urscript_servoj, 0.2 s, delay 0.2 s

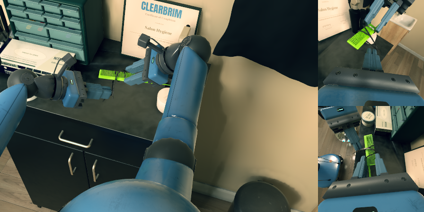R joints -4 45 51 47 -89 79, 693 -12 174, 4 73 -68, 95 19 25, 26. L joints 0 15 83 57 -63 114, 646 47 130, 51 -75 -42, -82 -57 0, 2. Torso joints 845. Camera 14 -237 935, 61 12 -78, 28 -96 6
servoj([-0.0662, 0.7929, 0.8838, 0.8124, -1.5546, 1.3735]) # right
rq_move(183) # right
servoj([-0.0050, 0.2657, 1.4408, 0.9921, -1.0984, 1.9872]) # left
rq_move(248) # left
set_torso([0.845])

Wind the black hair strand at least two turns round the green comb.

servoj([-0.0754, 0.7848, 0.8321, 0.8155, -1.4910, 1.3656]) # right
rq_move(254) # right
servoj([-0.0461, 0.2076, 1.5514, 0.8219, -1.0577, 2.1735]) # left
rq_move(240) # left
